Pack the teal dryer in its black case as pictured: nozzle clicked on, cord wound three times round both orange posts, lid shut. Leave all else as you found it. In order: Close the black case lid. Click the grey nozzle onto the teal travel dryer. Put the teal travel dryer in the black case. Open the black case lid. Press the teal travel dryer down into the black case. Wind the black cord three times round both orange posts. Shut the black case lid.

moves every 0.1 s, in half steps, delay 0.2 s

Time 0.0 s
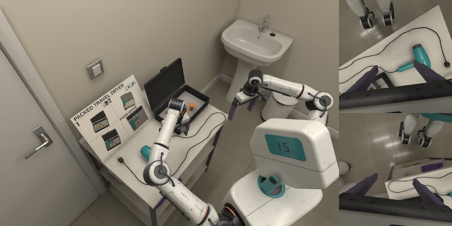C552 R600737437500600500412500452128e670681411 L509748402500600500412500452128e490692330

hold
R500496500 L500496500
R500484500e500484500 L500484500e500484500
R500468500e500468500 L500468500e500468500
R500456500e500458500 L500456500e500458500
R500448500e499456499 L500448500e503454500
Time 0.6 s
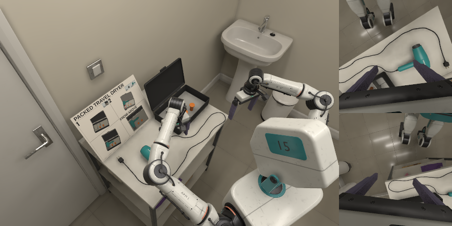C552 R600733437500600500412500452128e670678411 L509744402500600500412500452128e490689330

R500452500e499456499 L500452500e501456501
R500458500e500458500 L500456500e500458500
R500462500e500458500 L500462500e500458500
R500460500e500460500 L500460500e500458500
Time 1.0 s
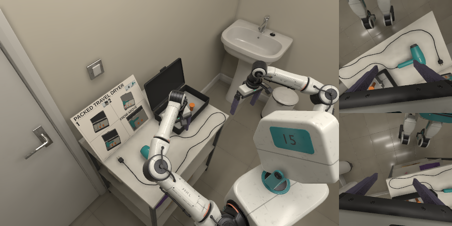C552 R600721437500600500412500452128e669668411 L509732402500600500412500452128e490679330

R500458500e500460500 L500460500e500460500
R500460500e500460500 L500458500e500460500
R500462500e500460500 L500462500e500462500
R500468500e501462501 L500468500e497464500
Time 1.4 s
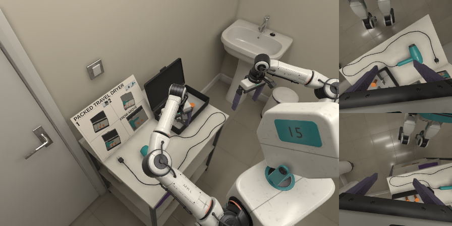C552 R600712437500600500412500452128e669659411 L509723402500600500412500452128e490670330

R500480500e503470503 L500480500e497470500
hold
hold
hold
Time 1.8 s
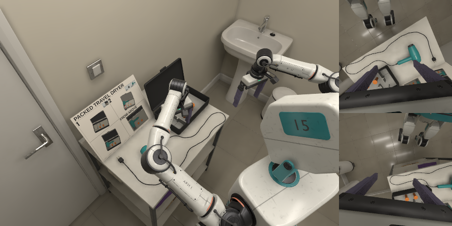C552 R600709437500600500412500452128e670653412 L509720402500600500412500452128e490664330

R500496500
hold
hold
L504502501501500499500
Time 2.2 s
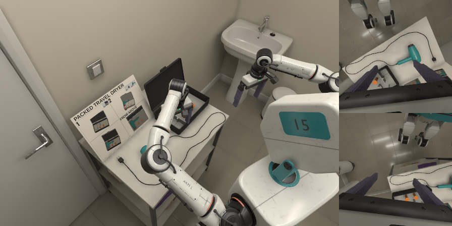C552 R600709437500600500412500452128e670654411 L509720402500600500412500452128e490664330

L513506504503498494500
L521512506502498489500
L531516507504496484500
L543520510506494479500e490510493
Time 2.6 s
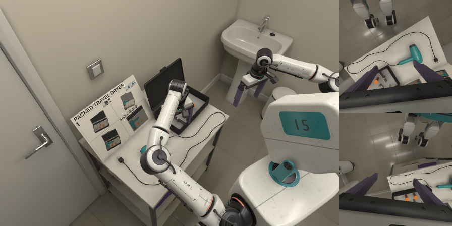C552 R600709437500600500412500452128e670654411 L513722403506600502413506451128e489665330

L553520514508492474500e490510493
L561520514507490469500e486518492
L571520515507488463500e483524489
L578514516507482457500e481526485
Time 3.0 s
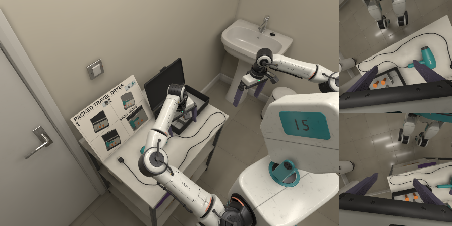C552 R600709437500600500412500452128e670653411 L525726406526596508420526446128e487668329

L584506516506478453500e480528484
L587496516504474449500e478532482
L587486516502470445500e478532479
L581474519498466441500e478536477
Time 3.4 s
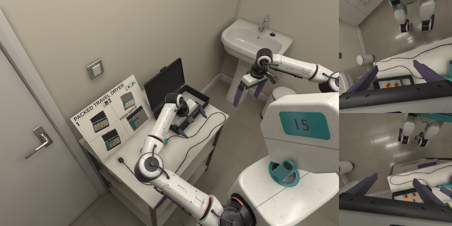C552 R600709437500600500412500452128e670653411 L543727409556581519445553436128e483674326

L571462523494460437500e478538477
L560452529489456432500e478542474
L544440533485452428500e479538470
L524430539481448424500e482536469
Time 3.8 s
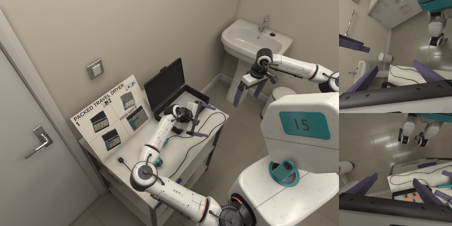C552 R600709437500600500412500452128e670653411 L558718415579550536496563422128e478682321

L500420547476444423500e483534468
L475410553472442422500e485530467
L451402555470442417500e488526469
L428398553468442415500e491520472
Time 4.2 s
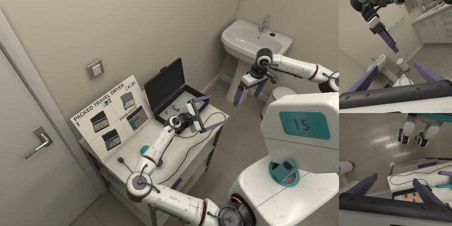C552 R600709437500600500412500452128e670653411 L556700425575513565559530425128e475688314

L410398550465444412500e492512473
L401404539466448411500e495506479
L396418526465450412500e497506483
L400442513462454415500e497506486
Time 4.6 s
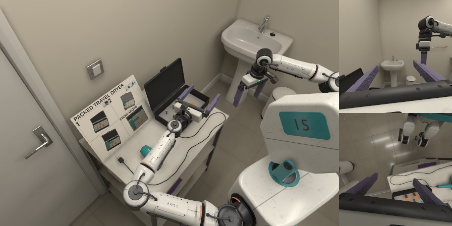C552 R600709437500600500412500452128e670654411 L537679435544493590582463457128e473690308

L412472500462458421500
L425498490461462428500
L436526481457464438500e500494494
L450550472456466448500
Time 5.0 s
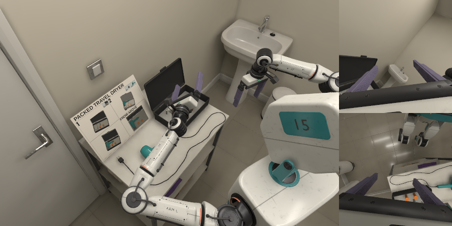C552 R600709437500600500412500452128e670653411 L518674434513506599553415499128e472689305

L461570463453468456500e500502503
L467576453454470465500e502500504
L476584444452472472500e502496504
L481582438454472479500e500494503
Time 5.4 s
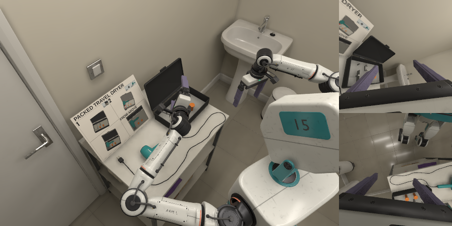C552 R600709437500600500412500452128e670654411 L511687427499535594523409534128e472689305

L485578431454476485500e502496507
L488570425456478489500e502498507
L489562424459480491500e503496508
L492552424462480494500e500498506
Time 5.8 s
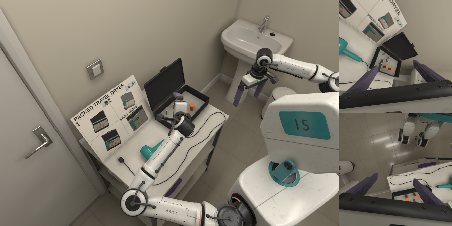C552 R600709437500600500412500452128e670653411 L507706409488567573500427568128e472689305

L493544425463482496500e502498510
L494536431467486497500
L494528437470488500500
L494522442475490501500
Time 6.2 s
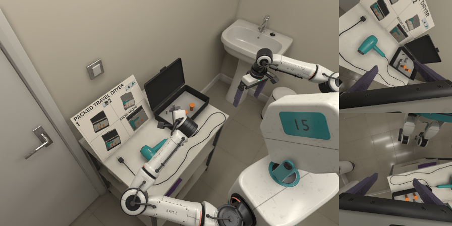C552 R600709437500600500412500452128e670654411 L506714395484582554489444582128e473689306

L496518449477492501500e502500507
L494512456480492501500e500504508
L496508466484494502500
L498506476490496502500
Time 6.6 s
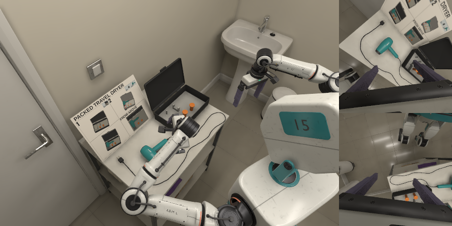C552 R600709437500600500412500452128e670653411 L504718384480590538483458589128e473688307

L500504486494498500500
hold
L499500499
hold
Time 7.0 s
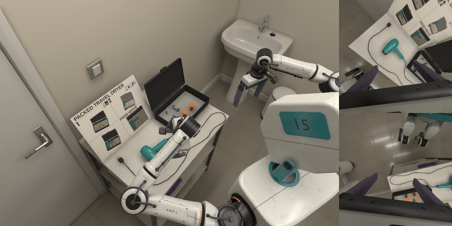C552 R600709437500600500412500452128e670653411 L504719380479592533481463591128e473688307

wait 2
R499500499
R493502496497502503500
R484506488495506506500
R475508480492508509500
R465510473491512513500e500502500
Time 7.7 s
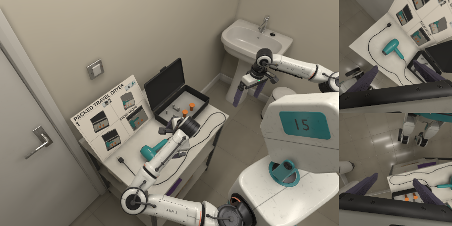C552 R599709436499600499412498453128e670654412 L504719380479592533481463591128e473688306

R455510463485516516500
R448510454481520518500e499504504
R440508447477526519500e499504504
R433504440471530522500e499506504
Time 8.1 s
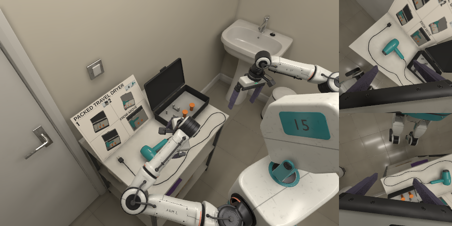C552 R589712428486598488408483466128e669655412 L504719380479592534482463591128e473688307

R427498432465534522500e500510506
R424490426458540521500e500512508
R420482422448544520500e500512508
R417472422443550517500e500514508
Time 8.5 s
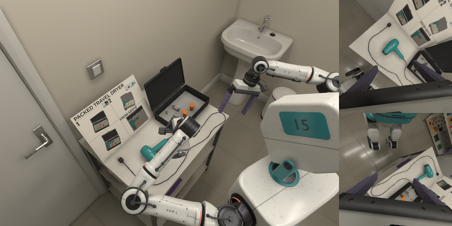C552 R573711413466590471407464498128e669656414 L504719380479592533481463591128e473688306

R417462425435554513500e500516508 L500500500
R419450432427556511500e500516508
R420444445419560504500
R422440457411564499500
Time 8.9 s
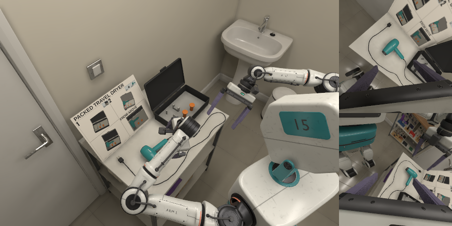C552 R558705399445570454417464544128e668659415 L504719380479592533481463591128e473688307

R426440474405564493500
R432446494396564488500
R438456513390566482500
R444474533387566477500
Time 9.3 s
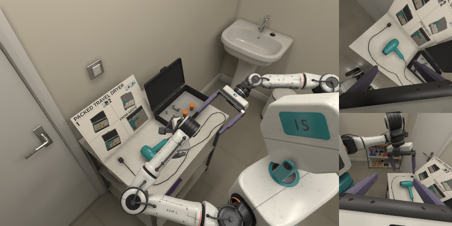C552 R541692391423538449450513586128e668663417 L504719380479592534482463591128e473688307

R455496548383566473500
R467520559380566470500
R473520584386570475500
R478508608395574481500
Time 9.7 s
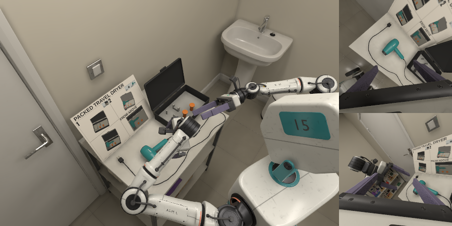C552 R529690400405518473505590543128e667666419 L504719380479592534482463591128e473688307

R488504609398572484500
R500502596405570488500
R511496582415568491500
R521498569423566494500
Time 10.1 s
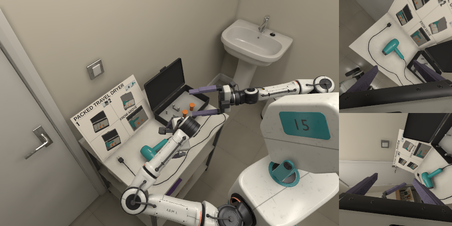C552 R526692420403522507519593469128e666667420 L504719380479592533482463591128e473688307

R532506557428564495500
R543514545432564497500e486496500
R552518532435564496500e486496500
R557524518438562496500e486496500
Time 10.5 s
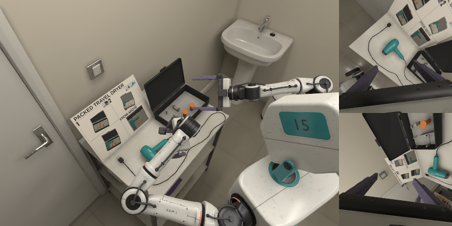C552 R532692434415539535493558418128e664667420 L504719380479592533482463591128e473688307

R561526505442558495500e486498500
R565526495449556493500e487496499
R570524486453554492500e487496499
R570520481457552490500e487496499
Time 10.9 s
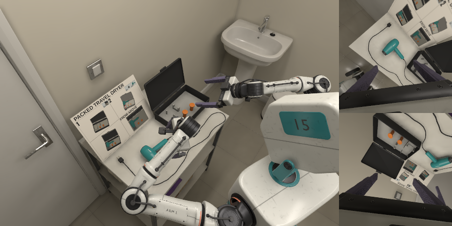C552 R546698437438563547450514415128e661666420 L504719380479592533481463591128e473688307

R570516475463548490500e487496499
R567512472469544490500e487496499
R566508471473542488500e490496499
R563506474477538487500e490496499
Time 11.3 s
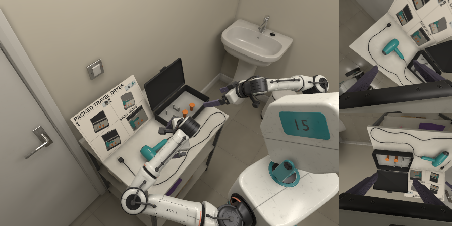C552 R562702431460580545422496437128e659666420 L504719380479592534482463591128e473688307

R557502474481532488500e490496499
R553500476484528488500e492498500
R547498479488526489500e492498500
R539498482490522490500e493498499
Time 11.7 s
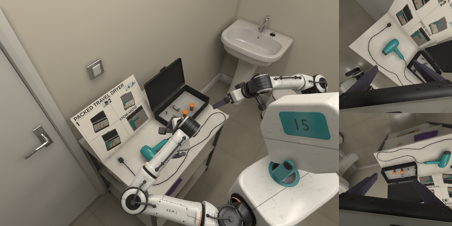C552 R575702425478589540409495460128e658665420 L504719380479592534482463591128e473688307

R533496485491516492500e496498499
R527496489496512493500e496498499
R518498492497510494500e496498499
R510498495e497500500
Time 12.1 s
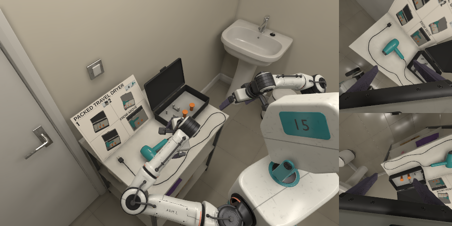C552 R582701422488592537404498471128e657665420 L504719380479592533481463591128e473688306

hold
hold
hold
B500500498
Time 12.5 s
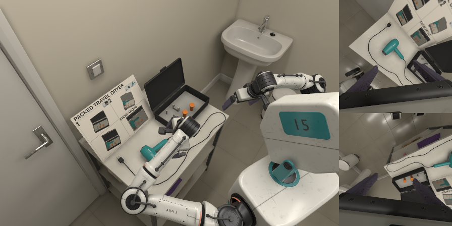C552 R584701421491593536403500475128e657665420 L504719380479592534482463591128e473688307

B500500490
B500500479
L501500501 B500500467
B500500456
R503500500 L501500501 B500500446
